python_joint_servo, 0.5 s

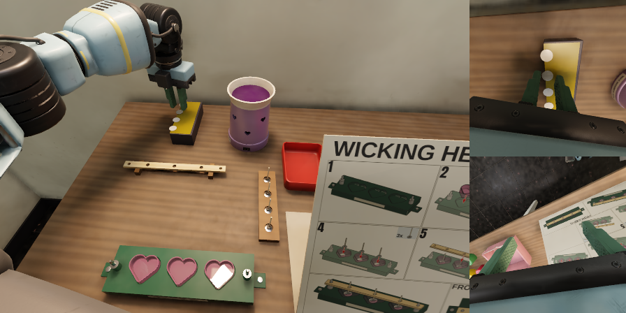R joints 57 119 5 123 130 -100 31, 302 -407 310, 0 0 -100, 0 100 0, 110. L joints 122 27 -95 42 -87 87 11, 693 324 67, 1 0 -100, -8 -100 0, 24. Torso joints 342. Base. Head 16 48. Camera 211 21 451, 64 18 -74, 27 -96 0
right.servo_j([0.986, 2.076, 0.089, 2.141, 2.270, -1.746, 0.544])
right.gripper.move(0.110)
left.servo_j([2.135, 0.469, -1.652, 0.735, -1.510, 1.516, 0.184])
left.gripper.move(0.024)
torso.move(0.342)
base.move(0.000, 0.000, 0.000)
head.move(0.277, 0.837)

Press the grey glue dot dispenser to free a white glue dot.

right.servo_j([0.981, 2.077, 0.091, 2.140, 2.270, -1.744, 0.543])
left.servo_j([2.106, 0.462, -1.654, 0.722, -1.515, 1.488, 0.186])
